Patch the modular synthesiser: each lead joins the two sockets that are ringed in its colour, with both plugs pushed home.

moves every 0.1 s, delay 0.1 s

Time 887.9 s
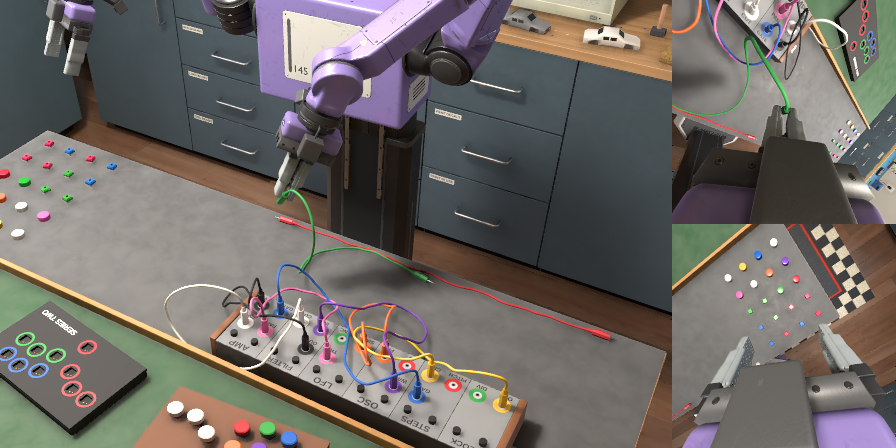C538 R359686610465590474440500580094e395657700 L478696511459589481409458499010e564612553

L539498441486512492500e533510499
L535501437486512492500
L530508435486512492500
L526516435485512492500
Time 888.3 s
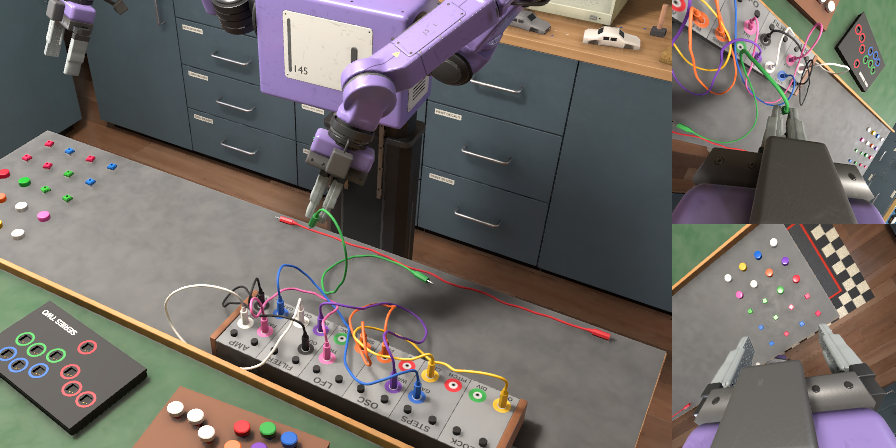C538 R359686610465590474440500580094e395657700 L491694493463589473407467517010e573616549

L522529440485511492500
L519542448485511492500
L514553460485511491500e493508489
L510557471485511491500
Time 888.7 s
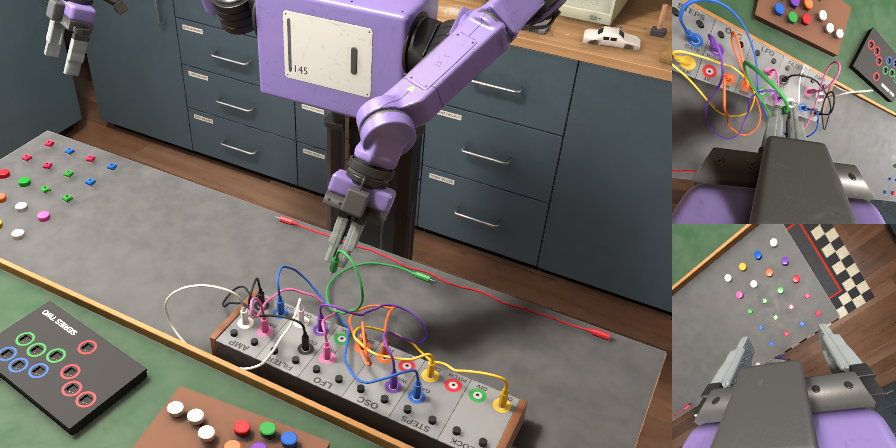C538 R359686610465590474440500580094e395657700 L499703475467587463408479533010e573622542

L505554481485511491500
L502547488486510492500
L499536493489508494500
L498525496493506496500
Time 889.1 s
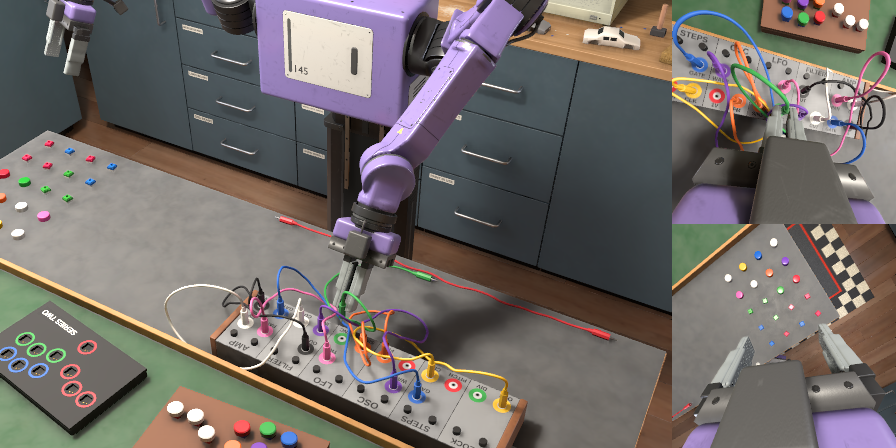C538 R359686610465590474440500580094e395657700 L501720468471583453411495546010e564624538

L498515497
hold
hold
hold
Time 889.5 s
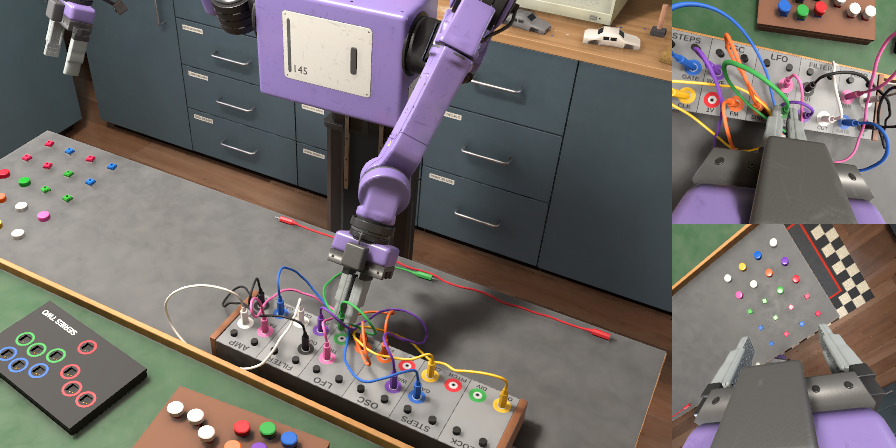C538 R359686610465590474440500580094e395657700 L501725468471582450413499549010e553623538

hold
hold
hold
hold
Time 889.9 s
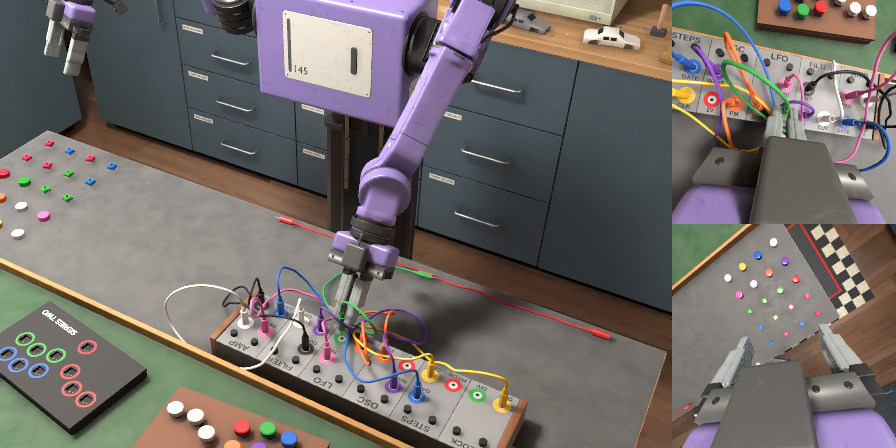C538 R359686610465590474440500580094e395657700 L501725468471582450413499549010e553623538

hold
hold
hold
hold
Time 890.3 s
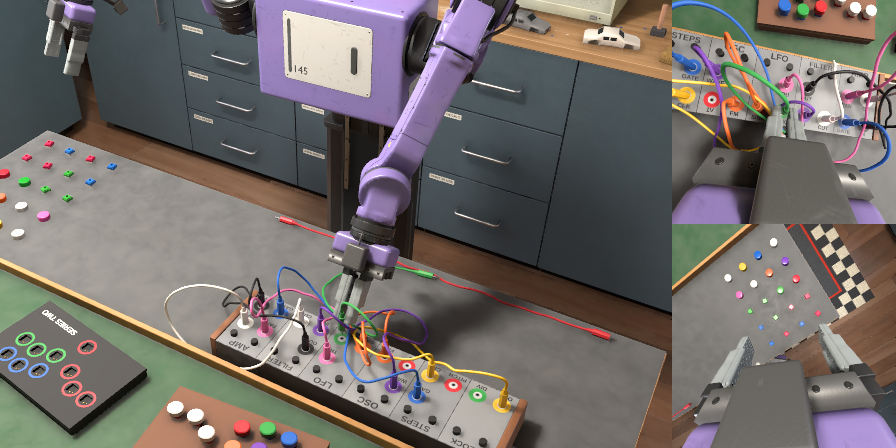C538 R359686610465590474440500580094e395657700 L501725468471582450413499549010e553623538

hold
L499501497500496500500
L498501497500490499500
L497502497499483499500
L496501498499479499500
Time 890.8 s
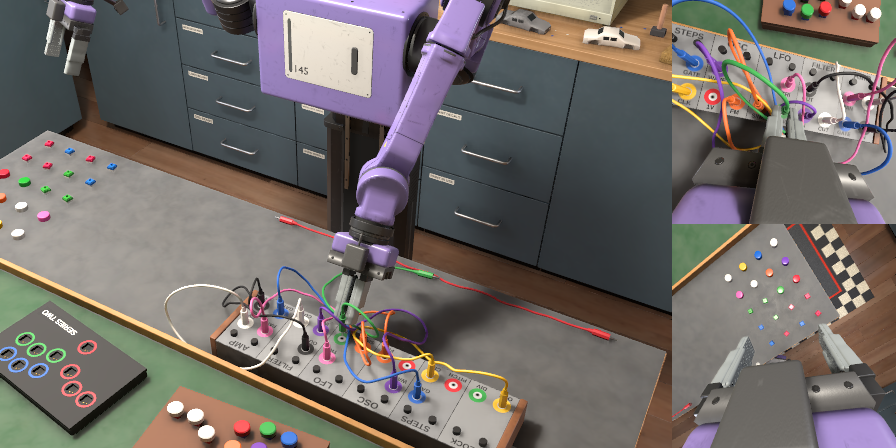C538 R359685610465590474440500580094e395657700 L501725468474582449410499544010e549622539

L496502499500478500500
L497503499500477500500e462492527
L499504499501481500500e475494521
Le483493518
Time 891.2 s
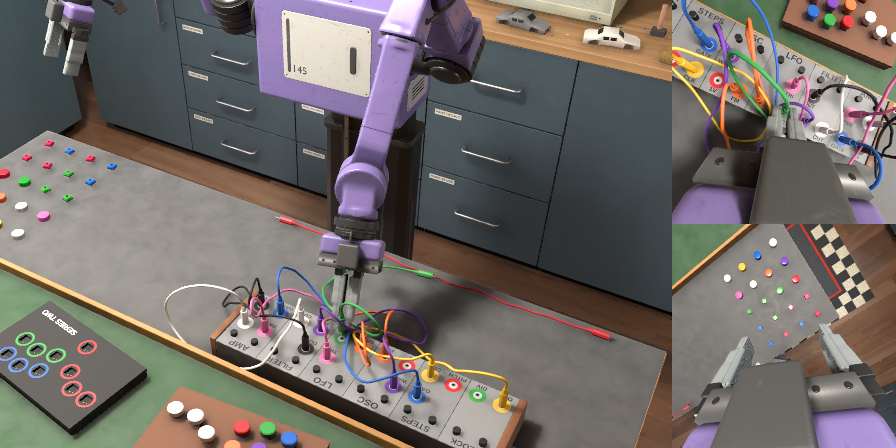C538 R358686610465590474440500580094e395657700 L501726469488582444402500520010e531620546

L498502498
L497504498
L497506498
L498507497
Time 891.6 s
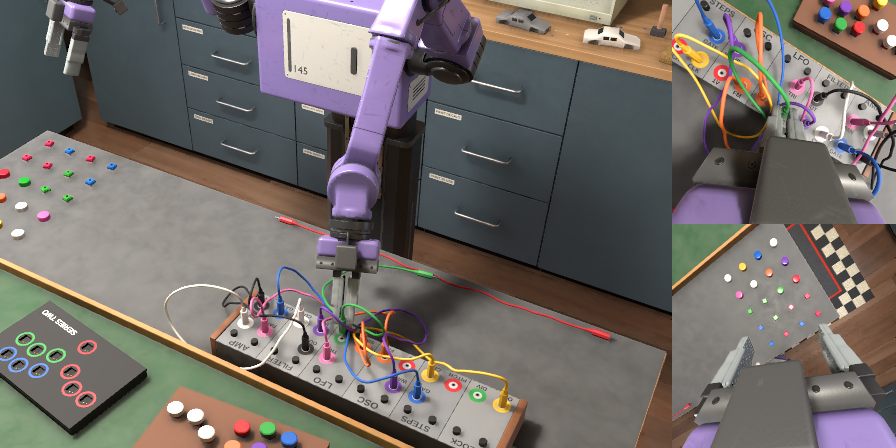C538 R359686610465590474440500580094e395657700 L501727469492582443401500513010e528621547

L498508497
L498509498
L499510499
L499510499
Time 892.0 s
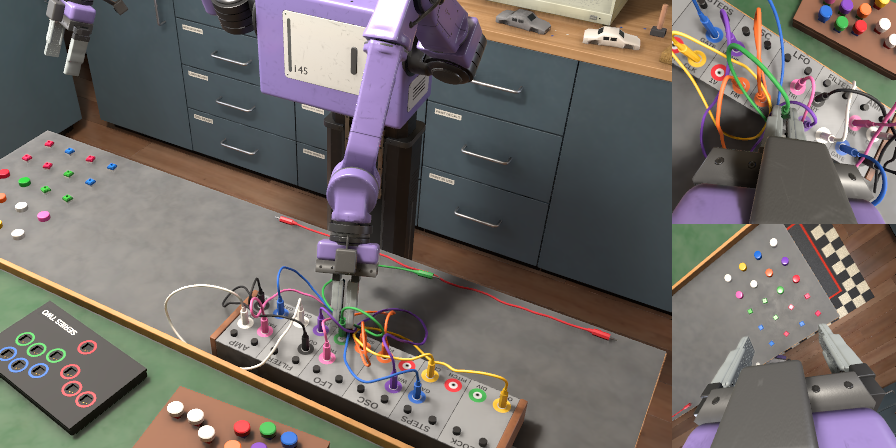C538 R359686610465590474440500580094e395657700 L501728468492581443401500513010e524622547

L499510499
L499512499
L499513499
L500515500
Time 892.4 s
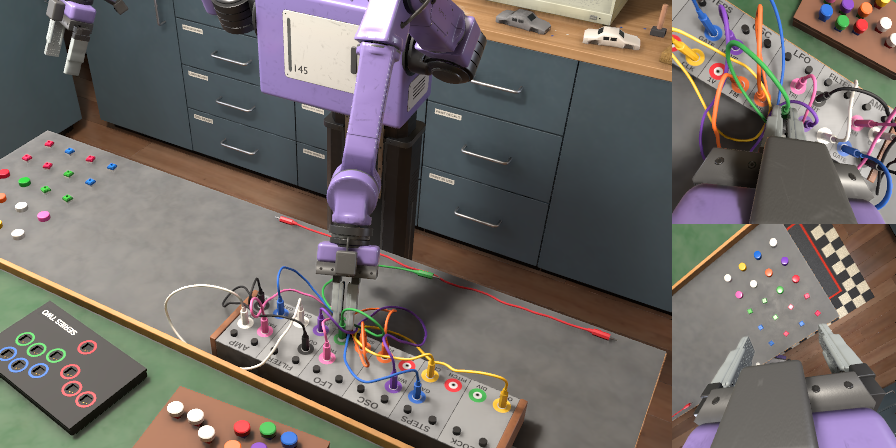C538 R359686610465590474440500580094e395657700 L501729468492581442401500513010e521623548

L500515500
L500516500
L501518500
L501521500
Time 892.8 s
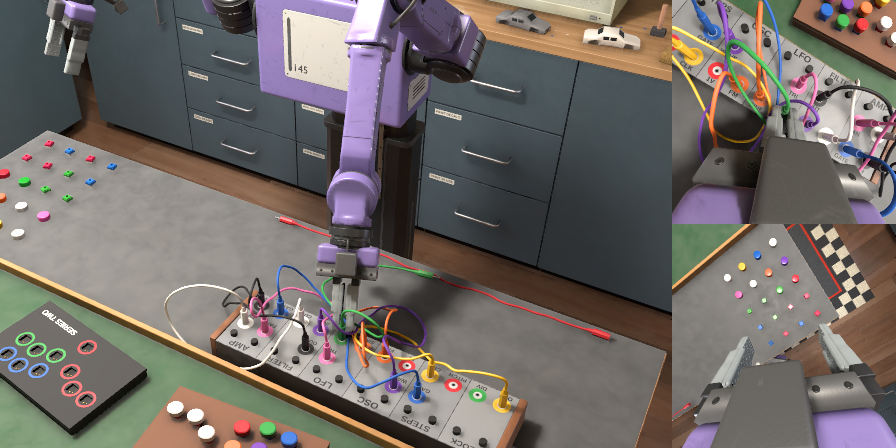C538 R359686611465590473440500580094e395657700 L501730468492580441401500513010e516625550

L501523500
L502526501
L502528501
R500502493 L499504494501500500500
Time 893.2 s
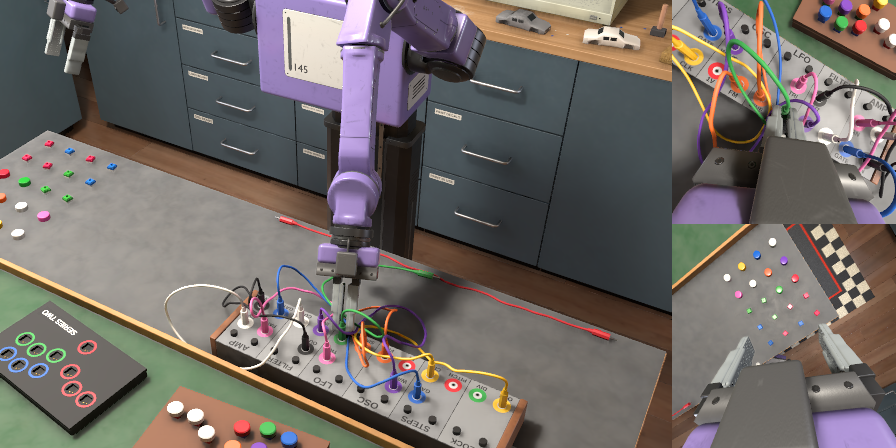C538 R359686611465590473440501580094e395657700 L501730468491579439401499513010e512626552

hold
R500501493
hold
hold
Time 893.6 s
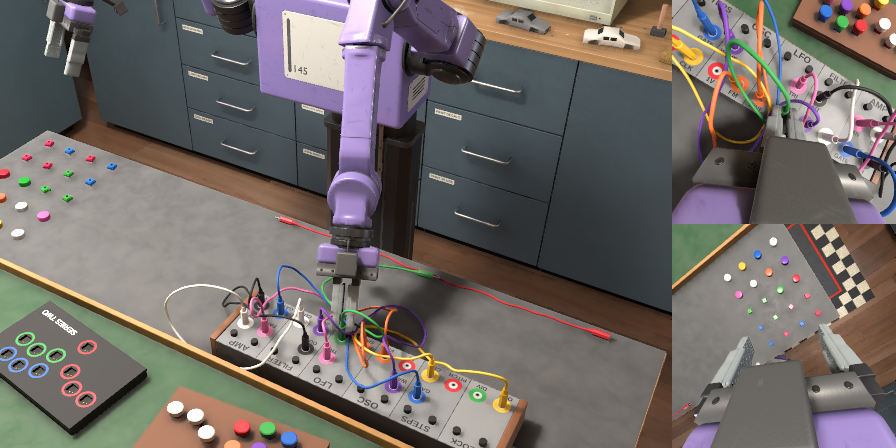C538 R359686610465590474440500580094e395657700 L501730468491580440401499513010e513625552

hold
L499502496
L499500497
L499499498
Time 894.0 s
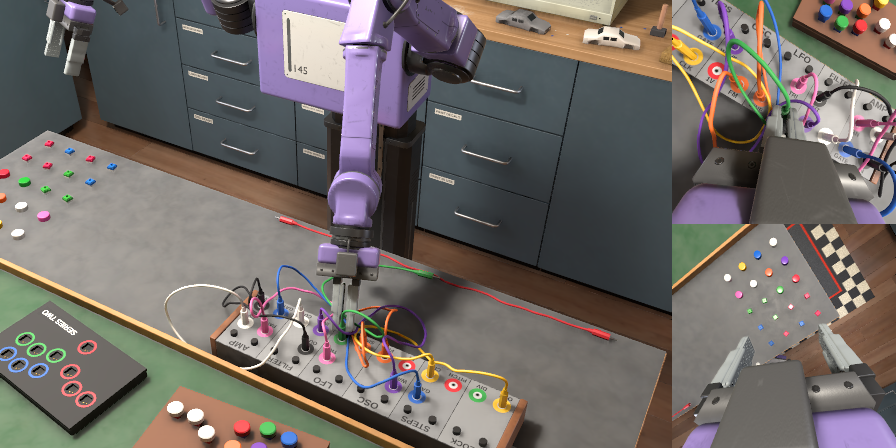C538 R359686610465590474440500580094e395657700 L501730468491580440401499513010e513625552

hold
hold
hold
L499500498500500500500
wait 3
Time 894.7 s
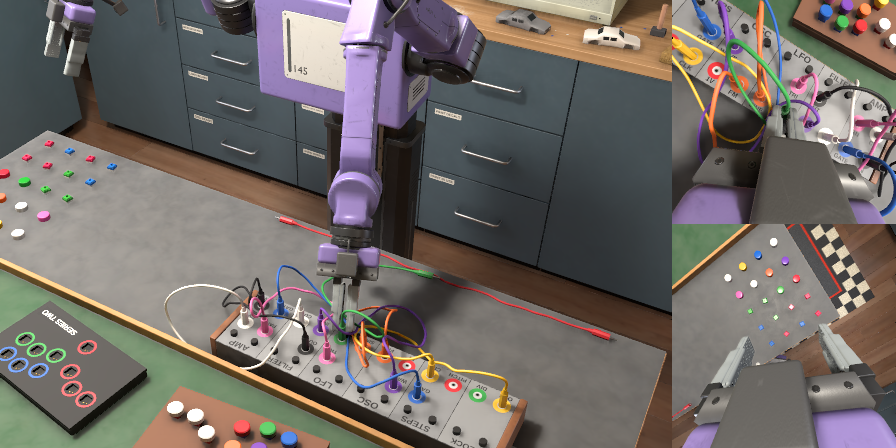C538 R359686610465590474440500580094e395657700 L501730468491580440401499513010e513625552

L499500498500500500510
hold
hold
hold
L498502498501501499500
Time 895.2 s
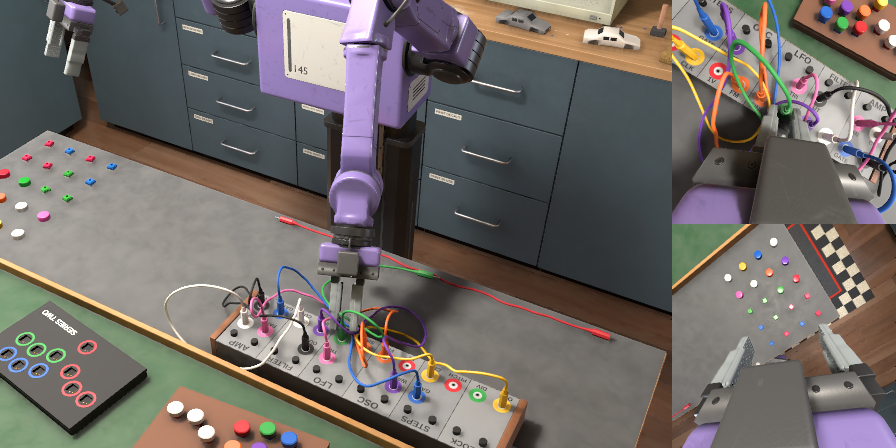C538 R359686610465590474440500580094e395657700 L501730468491579440401498513020e513625552

L500496502502505495500
L502487508505511491500
L504479515507516487500
L504475518508520486500
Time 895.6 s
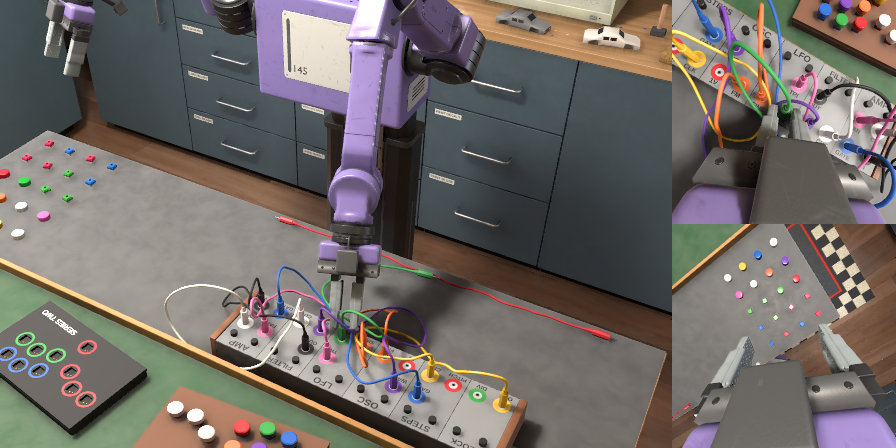C538 R358686610465590474440500580094e395657700 L501728469492581442401503517020e520622550

L504473521509521486500
L503474522510521485500
L504475523511521485500
L506477524511520485500
